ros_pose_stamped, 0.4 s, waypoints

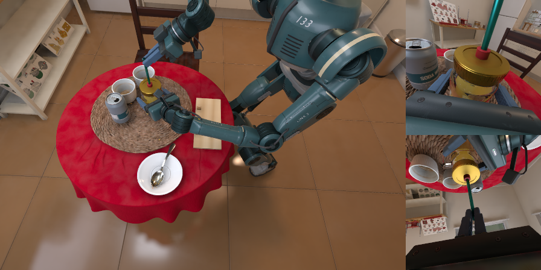R 583 -29 252, 75 -13 -65, 16 99 -1, 7. L 594 -45 83, 30 -92 -27, -95 -31 -1, 84. Base. Camera 637 530 706, -23 -48 -85, -94 35 5
right_pose: {position: {x: 0.5830, y: -0.0287, z: 0.2516}, orientation: {x: 0.073, y: 0.905, z: -0.038, w: 0.417}}
right_gripper: {position: 0.0066}
left_pose: {position: {x: 0.5938, y: -0.0447, z: 0.0827}, orientation: {x: 0.642, y: -0.471, z: 0.491, w: 0.353}}
left_gripper: {position: 0.0838}
base: {forward: 0.0000, left: 0.0000, turn_left: 0.000}

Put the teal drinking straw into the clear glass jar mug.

right_pose: {position: {x: 0.5831, y: -0.0293, z: 0.2075}, orientation: {x: 0.075, y: 0.906, z: -0.034, w: 0.416}}
right_gripper: {position: 0.0336}
left_pose: {position: {x: 0.5938, y: -0.0446, z: 0.0824}, orientation: {x: 0.643, y: -0.471, z: 0.491, w: 0.352}}
left_gripper: {position: 0.0645}
base: {forward: 0.0000, left: 0.0002, turn_left: 0.000}
